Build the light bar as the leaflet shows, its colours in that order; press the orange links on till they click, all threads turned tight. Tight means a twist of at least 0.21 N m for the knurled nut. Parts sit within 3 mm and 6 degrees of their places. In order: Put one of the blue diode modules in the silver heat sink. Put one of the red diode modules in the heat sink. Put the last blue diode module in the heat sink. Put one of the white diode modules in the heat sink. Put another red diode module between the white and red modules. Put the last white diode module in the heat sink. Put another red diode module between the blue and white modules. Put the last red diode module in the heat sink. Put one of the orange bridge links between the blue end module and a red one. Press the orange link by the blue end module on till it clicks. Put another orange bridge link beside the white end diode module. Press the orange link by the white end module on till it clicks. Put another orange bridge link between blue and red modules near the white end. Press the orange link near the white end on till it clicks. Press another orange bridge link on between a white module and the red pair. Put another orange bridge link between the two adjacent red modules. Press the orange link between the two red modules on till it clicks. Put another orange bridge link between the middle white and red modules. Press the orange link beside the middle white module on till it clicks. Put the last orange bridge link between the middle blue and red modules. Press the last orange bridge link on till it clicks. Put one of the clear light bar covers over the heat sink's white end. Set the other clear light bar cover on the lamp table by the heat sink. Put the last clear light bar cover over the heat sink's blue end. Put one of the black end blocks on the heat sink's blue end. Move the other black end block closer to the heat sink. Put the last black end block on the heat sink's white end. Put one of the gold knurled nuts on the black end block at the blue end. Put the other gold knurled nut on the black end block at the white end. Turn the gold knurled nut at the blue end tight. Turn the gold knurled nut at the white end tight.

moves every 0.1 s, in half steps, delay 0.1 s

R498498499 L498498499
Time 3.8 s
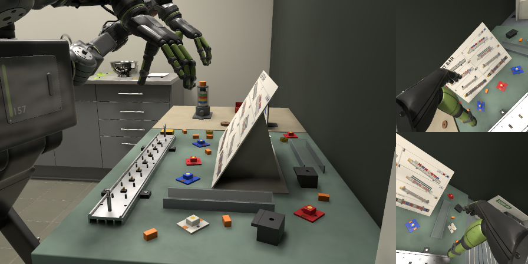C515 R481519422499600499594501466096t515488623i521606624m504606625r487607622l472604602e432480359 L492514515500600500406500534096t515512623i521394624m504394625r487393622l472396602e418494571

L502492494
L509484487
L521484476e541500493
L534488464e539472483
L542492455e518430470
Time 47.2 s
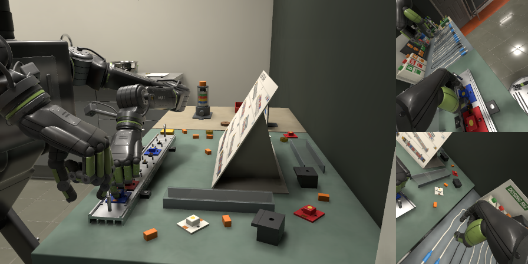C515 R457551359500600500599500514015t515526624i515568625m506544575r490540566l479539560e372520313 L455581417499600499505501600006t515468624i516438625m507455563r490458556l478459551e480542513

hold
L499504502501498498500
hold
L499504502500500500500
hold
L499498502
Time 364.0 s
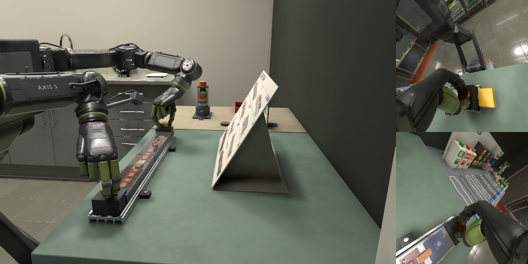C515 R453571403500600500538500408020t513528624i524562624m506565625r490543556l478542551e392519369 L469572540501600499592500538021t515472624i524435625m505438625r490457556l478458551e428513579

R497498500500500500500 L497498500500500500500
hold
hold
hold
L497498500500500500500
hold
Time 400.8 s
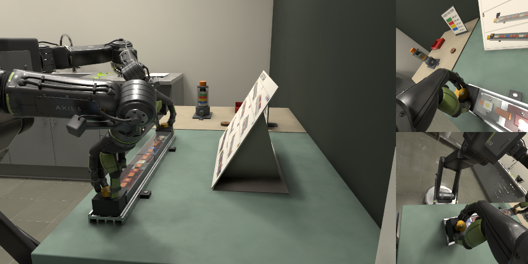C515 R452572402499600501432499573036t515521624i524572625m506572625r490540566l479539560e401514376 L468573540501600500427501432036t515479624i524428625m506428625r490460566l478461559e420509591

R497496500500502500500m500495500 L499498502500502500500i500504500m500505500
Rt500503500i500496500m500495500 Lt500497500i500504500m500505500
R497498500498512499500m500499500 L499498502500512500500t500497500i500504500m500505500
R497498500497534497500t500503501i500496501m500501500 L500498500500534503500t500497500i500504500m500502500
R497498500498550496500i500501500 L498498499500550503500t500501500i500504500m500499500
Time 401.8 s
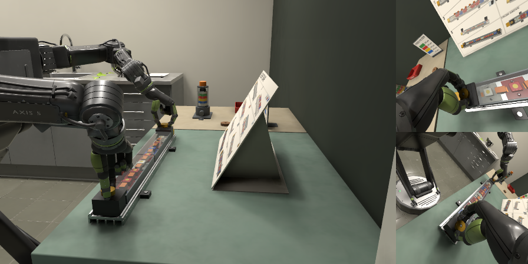C515 R452571402500600500486500599025t514529625i524568625m506569626r490540566l479539560e388514366 L468573541499600501401499486020t515471624i523435625m506437625r490460563l479461557e409509602

R497500500501556498500t506535484i497481494m499483493l501500497 L498498499498558499500r500500497
R497498500500556497500t505531487i498484495m499486494r500500497 L497498497500556500500r500500497l500500498
R499498502498556499500t505527489i498485495m500489495r500500497l501501497 L497498497500556500500t504469487i497517494m500515493r500500497l500500498
R500498500500556500500t505525491i498486496m500490496 L496498499500558500500t505465485i497518494m500517492l500500498
R500498500501558498500t505525490r500500497l500500498e464490487 L496498499500558500500r499499498l500499498
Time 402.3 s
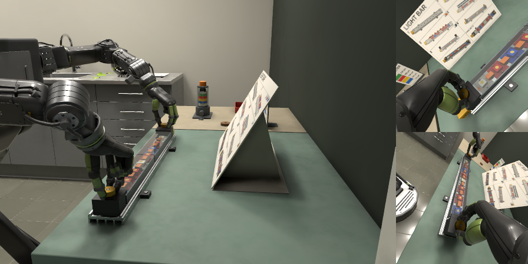C515 R452571403500600499539501592020t514531624i524566625m506565624r490540561l479539556e376513360 L468573541499600500408499539019t514471624i524436625m506437625r491460559l479460553e401509608

R498498499500556497500r500501497l500500498 L497498497500558500500
R500498500498556499500i498486495l500500498 L495498496500558500500r500499499l500499499
R500498500500558500500t505527489i498485495m500490496r500501498l500501498 L495498496500558500500
R501496498501558498500t506531487i498484494m500488495r500501498l500501498 L495500496502558501500r500499499l500499499
R501496498500558497500t508534484i497483494m500486494 L494498498502558501500
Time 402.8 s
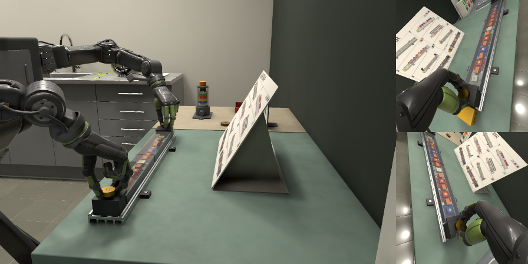C515 R452572403499600500578501563020t513530624i524565625m506565624r490541558l479540553e367511356 L469573541500600500437500578019t515471624i525436625m507437625r490459557l479459551e400509609

R501496498498560499500t509536483i497482494r499501499l500501499e497488500 L493498496500560503500
R503496497498558499500t510536483m499485494r499501499 L493500496500560503500i496519493r499499499
R504494498498558499500m499486494 L493500496500560500500e532504475
R504494498500560500500 L493498496500560500500
R504494498500560500500 L493498499500558503500
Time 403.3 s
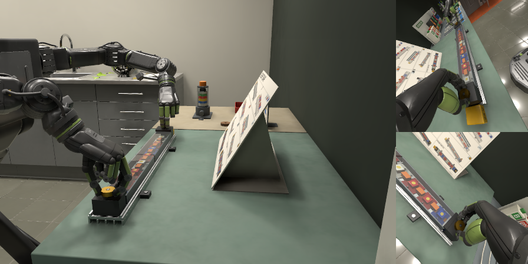C515 R452572403499600500599501514019t513530624i525564625m506565624r490542556l478541551e366509356 L469573540501600500486500599019t517471624i524435625m506438625r490458556l478458551e407512604

R504494498498558499500 L493500499502558504500
R504494498498558499500t511537483r500501500e541488514 L493500499502560501500
R504494495498560499500 L492500501502560501500t499465484m499515493r500499500
R504494495498560499500t515537482 L492500501503560503500
R503494497498560499500 L489500501503560503500
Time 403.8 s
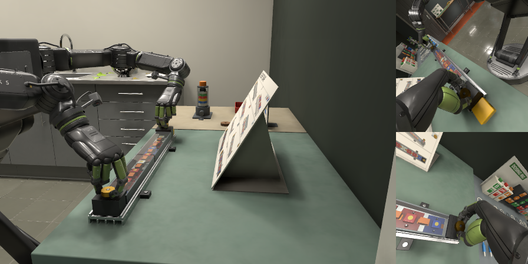C515 R452572403499600501590501456018t509530624i525562625m506565624r490543556l478541551e375508359 L470573540501600499543500590018t523471624i524435625m505441624r490457556l478458551e417514595

R504492495498554499500 L490500502502554501500t492466485m501512494e533500460
R504492495497540500500t519537482 L490500502503540503500e523496467
R497498500500494500500 L497498500500494500500t488466484e499502502
Rt522538482i496486494m499485494
R497496500 Lt487466484i497520492m501510494
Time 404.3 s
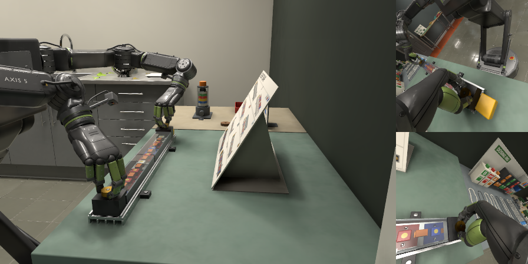C515 R452572403500600502578501438018t508531623i526563625m506566625r490543556l478541551e382508363 L470573540501600498562500579017t524470624i524435625m505441624r490457556l478458551e422514588

Rt521537481i495482492
Lt487466484m501512494
hold
R503494497500504500500 Lt485466484m500512494
R502492494500506500500t506533484i497483494m499483493
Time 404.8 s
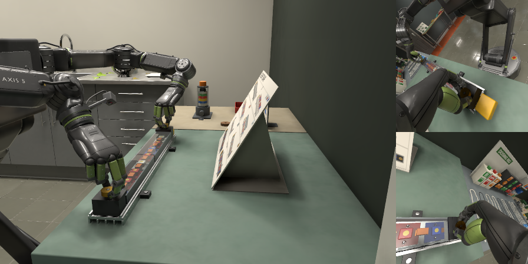C515 R452572404500600502579501439006t530542620i523561624m506565625r490543556l478541551e381508362 L470573540501600499561500579017t523470624i525435625m506440624r490457556l478458551e422514589

R496492499499508502500t490510496m500485493
R493492502496512502500t489506499
R492494503497514500500t490508498i499487496m499487494
R492496503499510502500t490509496i499486495m498486494
R492496503499504502500t490509495i499485494m499485493
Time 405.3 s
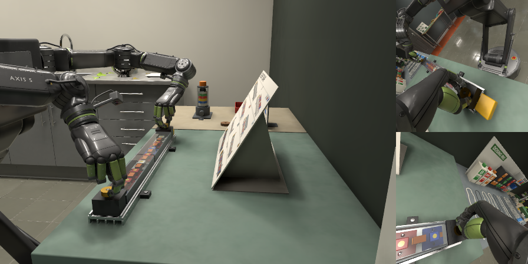C515 R453571403501600500573500431000t530557614i522558624m506560624r490543556l478541551e383508364 L470573540501600499561500579018t522470624i525434625m505440624r490457556l478458551e422514589

Rt491510495i499484494
R497496500500500500500m499485492 L497498500500500500500
Rt491510494
R495496503t491511493i498485494m499485493
hold
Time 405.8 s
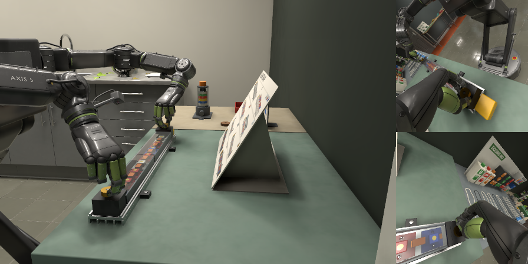C515 R454571402502600500572499431000t530557615i522557624m505556623r490543556l478541551e384508364 L470573540501600499560500580018t521470624i525435625m505440625r490457556l478458551e422514589

Rt492510492i499485495 Li497519493m501512495
Rt493509493i500486496r500500499l500501499
Rt496505495i499489497m497490495r500501499 Lt495476491i498514495m500508496
Rt494495500i500496499m497497497r500499501l500499501 Lt496493498i499504499m499503499
Rt492476506i502510503m498509501r500499503l501497505 L494498500t500501500i499499500m499499500
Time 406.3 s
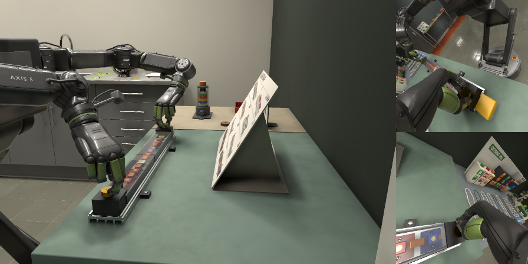C515 R454571402502600500572499431000t528555615i519555625m507554623r490543555l478542550e383508364 L470573540501600499560500580018t522471624i526434625m506440625r490457556l478458551e422514589

Rt490465507i502519503m500517502r500498509l501497507 Lt499503500i499497500m500496500
Rt491469506i501518503m500517503r500498506l501499504 Lt498504500i499495500m500493500
Rt492475504i502510500r500499503l500500502 Lt495511500i499488500m501484500r500500503l500501501
Rt493480504i502502499m500503500r500500502l500500502 Lt493510500i499493500m501486500r500502506l501502505
Rt493483504r500500502 L500498500t495505500m501492500r500501504l500501504
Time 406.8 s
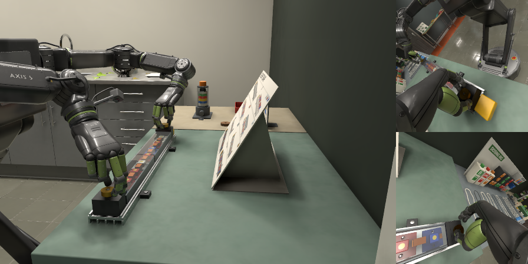C515 R454570403502600500572499431036t517523621i522574628m506573625r490541563l478539557e384507364 L469573540501600499561500579038t519480624i524425625m505428625r490457558l478459551e422514589

R496502499499492502500t499499502i501499499r500500502 Li500501500m501499500r500502505l501501506
R489500504499460502500t502506500r500500502l501500501 Lr500501504
R485500505499428504500t502508500 Lr500502503l501501504
R487500502500414503500i500500499 Lr500500502l500500502
R494500500502412501500t500503501i500499499e440504477 Lr500500502l500500501
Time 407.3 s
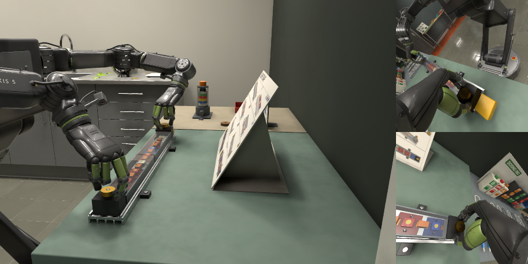C515 R452572404499600500589501454039t515518624i523573627m506572625r490541566l479539559e377509360 L470573540501600499561500579043t516482624i524424625m507424625r490460564l479461558e422514589

R497500500500416500500
R498498499500424500500
R498498499500450500500
Ri501500500
R497498500500496500500
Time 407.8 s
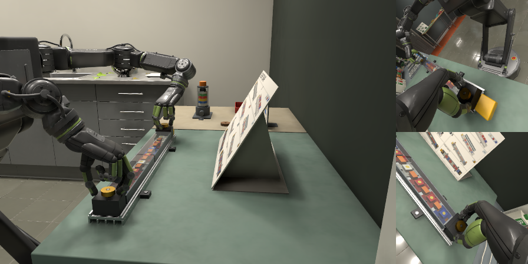C515 R451572404499600499597501524036t515521624i523572626m506572625r490541566l479539559e366510356 L470573540501600499561500579043t516482624i524425625m507424625r490460566l479461559e422514588

hold
hold
R501496498500502500500t500504500i500495500m500497501
R504494498500504500500t500505500i500494500m500496501
Rt500505500i500494500m500495500
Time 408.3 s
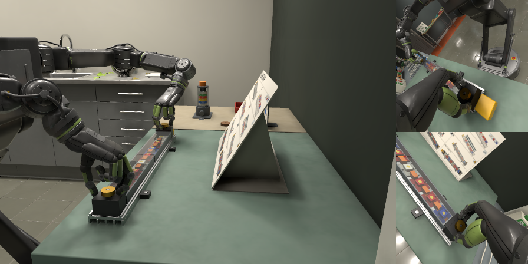C515 R452571403499600499597501523032t515523625i524569626m506571626r490541566l479539559e365510356 L470573540501600499561500579043t516482624i524425625m507424625r490460566l479461559e422514588

R499498502500502500500t500505500i500494500m500494500
R497498500t500500499i500494500m500494500
R497498500500504500500t500499500i500498500m500495500
R497498500501512498500t501509498i499495498m500496498
R497498500501520498500t502526492i497487495m500489494r500500498l500501498
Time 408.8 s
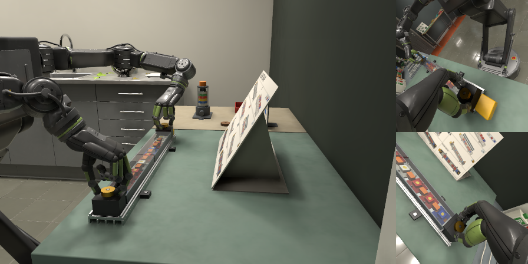C515 R452571403499600500598501520024t515525624i524564626m506565626r490541566l479539559e366510356 L470573540501600499561500579043t516482624i524425625m507424625r490460566l479461559e422514589

R497498500501522498500t504538484i497481492m499483491r500500497l500500497
R498496499500522497500i497481492m499482491r500500497l501500497
R498496499498524499500t506537483i496480492m499480490r500500497l501501498
R500496500500524500500t507540481i495480492m500479490r500500497l501501498
R501496498500522500500r500500497l500500498
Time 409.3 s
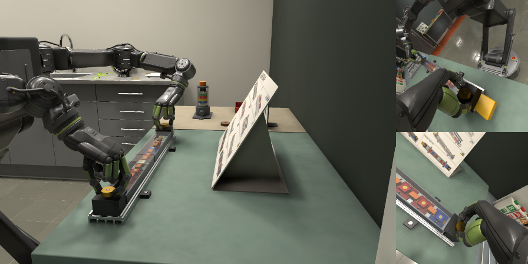C515 R452571404500600500600500499019t512529624i524561625m505565625r490541562l479540556e367510357 L470573540501600499561500579043t516482624i524425625m507424625r490460566l479461559e422514589

R500496497500524500500t510540481r500500497l500500498
R498496496498524499500t512540480m498478489l500500498
R498496496498524499500r500501497l500501498
R498496493500524500500
R500496494500522500500t516540480l500501499
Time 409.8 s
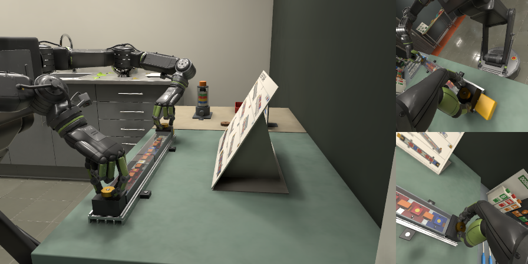C515 R452571404500600500598500478018t507530623i523560625m503565625r490541558l479540552e371510358 L470573540501600499561500579043t516482624i524425625m507424625r490460566l479461559e422514589

R500496494500516500500t517539481r499501499l500501499
hold
hold
R498498499500500500500t518540480r500501499
hold
Rt519540480
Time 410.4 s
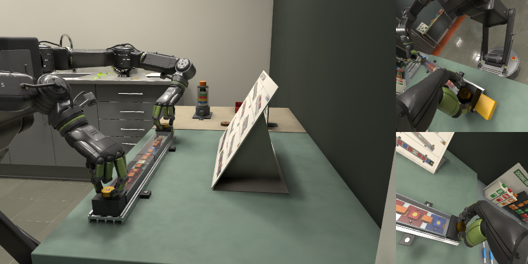C515 R452572404500600501596500471017t507530623i523560625m503565625r490542557l478542551e372510358 L470573540501600499561500579043t516482624i524425625m507424625r490460566l479461559e422514589

hold
R497498500500500500500
Rt520540479i497481491
hold
hold
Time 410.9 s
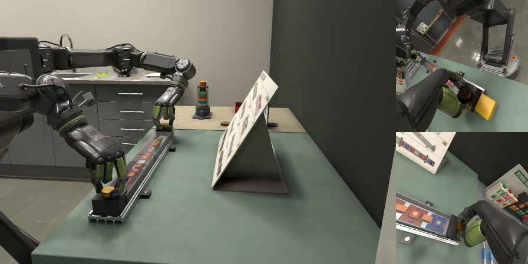C515 R452572404501600501596500472017t509530623i524560625m503565625r490543556l478542551e372510358 L470573540501600499561500579043t516482624i524425625m507424625r490460566l479461559e422514588

hold
Rt518539480i495480491
R500496500t511523492i496488496m502488495
R501496498499504502500t501502500i499499500m500499500
R501496496497506500500t499498500i500502500m499502500
Rt500497500i500504500m499504500
Rt502492500i500510500m500509500r500499502l500499501
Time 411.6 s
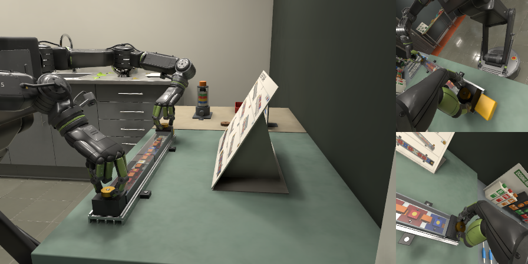C515 R452571404500600500596500471021t509527624i525561625m503566625r490543556l478542551e373510358 L470573540501600499561500579043t516482624i524425625m507424625r490460566l479461559e422514588

Rt505489500i499515500m502509500l501498503
Rt505491500i499511500m503506500r500498506l501498505
Rt503497500i499505500m503502500r500499504
Ri499500500
Rt501502501r500500502l500500502
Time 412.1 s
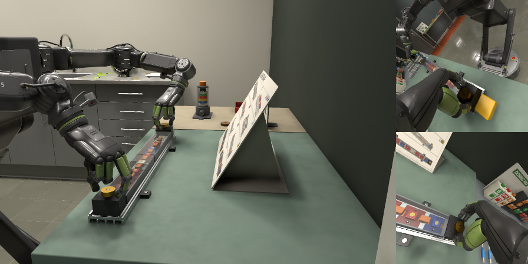C515 R452571403500600500595500470044t514517624i525576625m505575625r490541561l479539556e373510358 L470573540501600499561500579043t516482624i524425625m507424625r490460566l479461559e422514589

hold
Rr500500502l500500502
Rr500500502l500500502
R499490502t500491500i500509500m500509500r500500502 L497490500t499508500i500491500m500491500
R499476502 L499476502
R497454500r500499501 L497452503
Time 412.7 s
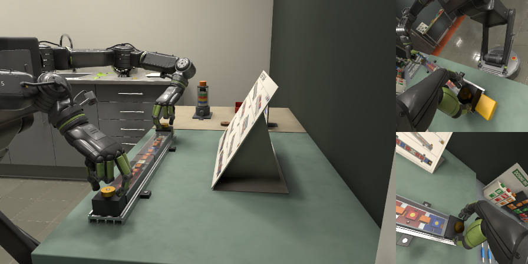C515 R452570404500600500595500470051t515514625i524580625m506580625r490541565l478539559e373510358 L470572540501600499561500579051t515486624i524420625m507420625r490460566l479461559e422514589

R494426500 L496422502t500503500
R489402501r500500501 L487400502e492456506
R476392503 L476390503
R455408506 L455404506501500498500
R428446509e455486487 L427442511
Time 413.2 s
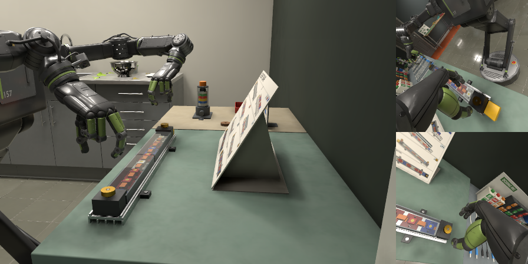C515 R449547404501600500595499470060t515509625i524584625m506584625r490540566l478539559e370505358 L466548540501600498561500579060t515491624i524416625m507416625r490460566l479461559e420505591

R423482509 L423480512
R445504508502502501500 L444502509
R473512503 L473512503
R493510502 L492510501
hold
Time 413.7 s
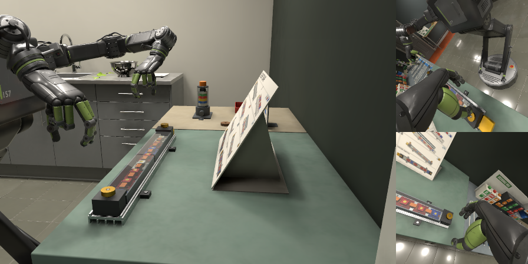C515 R435544406500600500595500469060t515509625i524584625m506584625r490540566l478539559e360504355 L452545542502600499561500579060t515491624i524416625m507416625r490460566l479461559e410504601

hold
hold
hold
R497496500
R497496500 L497498500
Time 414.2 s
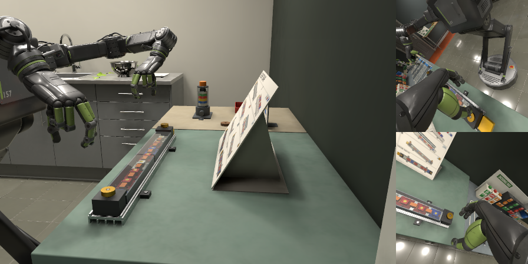C515 R435545406500600500595500469060t515509625i524584625m506584625r490540566l478539559e360504355 L452545542501600499561500579060t515491624i524416625m507416625r490460566l479461559e410504601

hold
hold
hold
hold
R498498499
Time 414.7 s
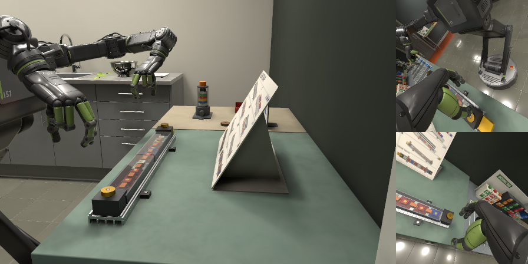C515 R435545406500600500595500469060t515509625i524584625m506584625r490540566l478539559e360504355 L452545542501600499561500579060t515491624i524416625m507416625r490460566l479461559e410504601

hold
R497498500
hold
hold
hold
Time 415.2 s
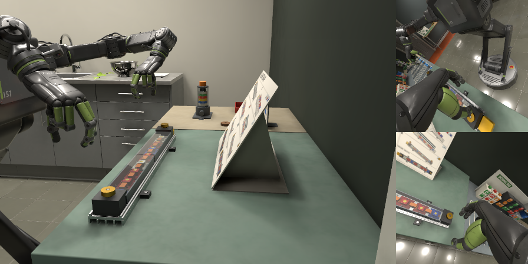C515 R435545405500600500595500469060t515509625i524584625m506584625r490540566l478539559e360504355 L452545542501600499561500579060t515491624i524416625m507416625r490460566l479461559e410504601

done
